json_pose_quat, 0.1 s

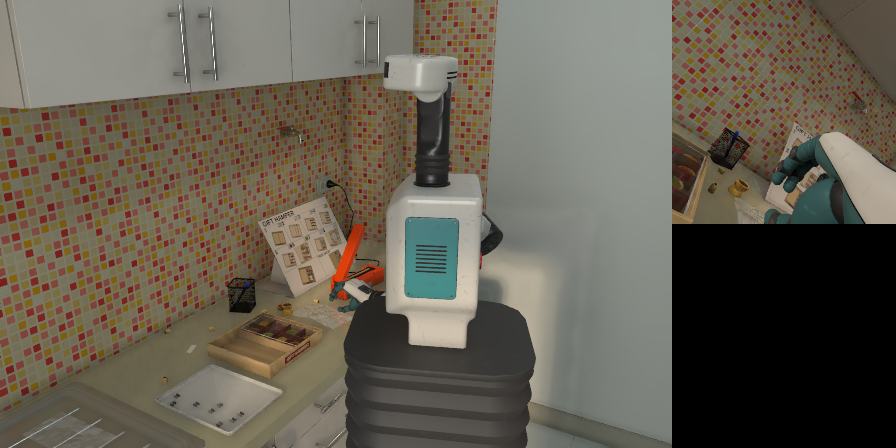R 276 -522 110, 65 -40 -64, 55 -33 76, 24, tips 15 27 124, 24 66 126, 6 66 125, -10 40 66, -21 40 59. Base. Camera -39 1079 860, 18 -94 -29, -98 -19 -2
{"arm": {"position": [0.276, -0.522, 0.110], "rotation": [0.368, 0.791, 0.444, 0.205], "gripper": 0.024, "thumb": [0.015, 0.027, 0.124], "index": [0.024, 0.066, 0.126], "middle": [0.006, 0.066, 0.125], "ring": [-0.010, 0.040, 0.066], "little": [-0.021, 0.040, 0.059]}, "base": [0.000, 0.000, 0.000]}

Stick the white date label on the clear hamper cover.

{"arm": {"middle": [0.006, 0.067, 0.125]}, "base": [-0.014, -0.019, 0.004]}
